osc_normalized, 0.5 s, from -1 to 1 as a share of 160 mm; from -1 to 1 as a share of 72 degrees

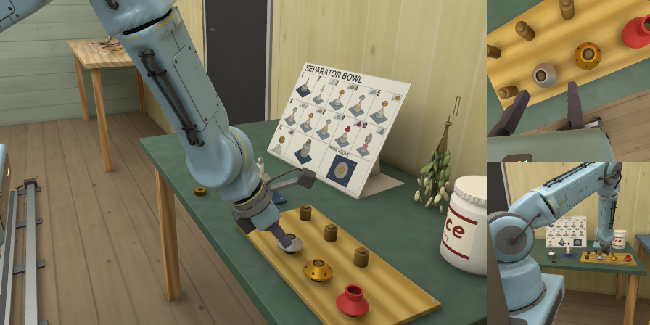R 609 -275 62, 54 -12 -83, -22 -98 0, 63. Base. Camera 287 -787 449, 40 83 -38, 90 -43 0

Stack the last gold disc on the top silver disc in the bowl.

[0.089, -0.421, -0.116, 0.001, 0.000, -0.021, -0.76, 0.000, 0.000, 0.000]
